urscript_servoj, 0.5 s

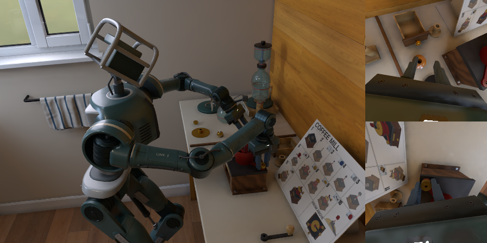R joints 78 -1 -62 52 -117 103 103, 572 -3 117, 1 1 -100, -84 -55 -1, 26. L joints 53 67 -56 118 -120 60 29, 511 255 113, 59 -24 -77, -37 -93 1, 40. Torso joints 343. Base. Camera 485 -1078 933, -17 85 -50, 98 17 -6
servoj([1.3640, -0.0184, -1.0856, 0.9052, -2.0496, 1.7954, 1.8063]) # right
rq_move(194) # right
servoj([0.9311, 1.1626, -0.9725, 2.0559, -2.0880, 1.0554, 0.4991]) # left
rq_move(162) # left
set_torso([0.343])
set_base([0.000, 0.000, 0.0000])

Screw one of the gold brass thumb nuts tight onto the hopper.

servoj([1.3614, -0.0215, -1.0788, 0.9037, -2.0581, 1.7998, 1.8987]) # right
rq_move(219) # right
set_base([0.000, 0.000, -0.0001])
